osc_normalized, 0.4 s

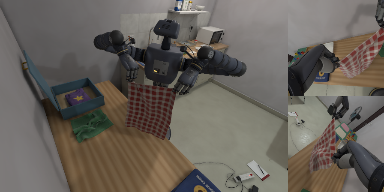R 525 -83 1289, 1 1 -100, 38 93 1, 0, tips 14 46 123, 22 51 126, 3 49 127, -12 47 122, -28 49 109. L 524 163 1288, -5 -26 -97, -98 21 -1, 0, tips 15 -43 124, 22 -51 126, 5 -46 125, -13 -46 122, -28 -49 109. Base. Camera 1136 158 1690, -76 -20 -62, -32 94 9

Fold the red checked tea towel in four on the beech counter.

[0.204, -0.028, -0.012, 0.004, -0.083, -0.050, 1.00, 0.000, 0.000, 0.000, 0.000, 0.000, 0.000, 0.000, 0.000, 0.000, 0.000, 0.000, 0.000, 0.000, 0.000, 0.000, 0.207, -0.044, -0.008, 0.001, -0.084, 0.007, 0.99, 0.000, 0.000, 0.000, 0.000, 0.000, 0.000, 0.000, 0.000, 0.000, 0.000, 0.000, 0.000, 0.000, 0.000, 0.000, 0.000, 0.000, 0.000]
